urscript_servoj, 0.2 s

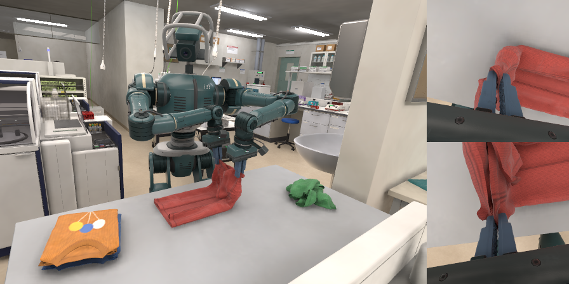R joints 75 7 -87 117 -111 92 96, 291 71 937, 10 13 -99, 23 -97 -11, 4. L joints 92 27 -100 95 -82 87 80, 434 99 938, -15 6 -99, 22 -97 -9, 7. Torso joints 414. Base. Camera 1167 -311 1292, -89 36 -27, 36 93 6
servoj([1.3047, 0.1138, -1.5249, 2.0400, -1.9387, 1.6072, 1.6673]) # right
rq_move(245) # right
servoj([1.6005, 0.4743, -1.7507, 1.6583, -1.4382, 1.5152, 1.3919]) # left
rq_move(239) # left
set_torso([0.414])
set_base([0.000, 0.000, 0.0000])

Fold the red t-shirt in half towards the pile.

servoj([1.3097, 0.1472, -1.5069, 2.0668, -1.9261, 1.6054, 1.6581]) # right
rq_move(255) # right
servoj([1.6105, 0.4427, -1.7456, 1.6331, -1.4258, 1.5350, 1.3992]) # left
rq_move(238) # left
